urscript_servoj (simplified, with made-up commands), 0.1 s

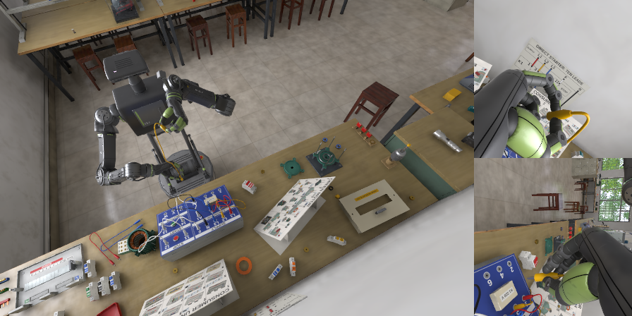R joints 58 24 -38 102 87 -78 -80, 489 3 1044, 54 41 -73, -59 81 2, 2, tips 15 40 123, 22 57 126, 4 58 125, -13 51 122, -28 53 110. L joints 98 28 -42 110 47 -90 127, 505 48 1399, 54 -81 -24, -83 -56 0, 0, tips 20 -35 106, 27 -55 107, 6 -45 63, -10 -43 56, -22 -41 51. Torso joints 410. Base. Camera 1064 92 2018, -47 19 -86, 44 89 -4
right: servoj([1.0045, 0.4192, -0.6686, 1.7743, 1.5181, -1.3616, -1.4030])
right: rq_move(250)
right: set_thumb([0.015, 0.040, 0.123])
right: set_index([0.022, 0.057, 0.126])
right: set_middle([0.004, 0.058, 0.125])
right: set_ring([-0.013, 0.051, 0.122])
right: set_little([-0.028, 0.053, 0.110])
left: servoj([1.7141, 0.4871, -0.7399, 1.9235, 0.8124, -1.5778, 2.2230])
left: rq_move(255)
left: set_thumb([0.020, -0.035, 0.106])
left: set_index([0.027, -0.055, 0.107])
left: set_middle([0.006, -0.045, 0.063])
left: set_ring([-0.010, -0.043, 0.056])
left: set_little([-0.022, -0.041, 0.051])
set_torso([0.410])
set_base([0.000, 0.000, 0.0000])

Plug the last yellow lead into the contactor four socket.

right: rq_move(255)
right: set_thumb([0.017, 0.059, 0.115])
right: set_index([0.020, 0.044, 0.121])
right: set_middle([0.004, 0.051, 0.123])
right: set_ring([-0.013, 0.052, 0.122])
right: set_little([-0.028, 0.053, 0.109])
left: set_thumb([0.022, -0.046, 0.101])
left: set_index([0.021, -0.045, 0.101])
left: set_ring([-0.010, -0.042, 0.056])
left: set_little([-0.022, -0.042, 0.051])
set_base([0.000, 0.000, 0.0001])
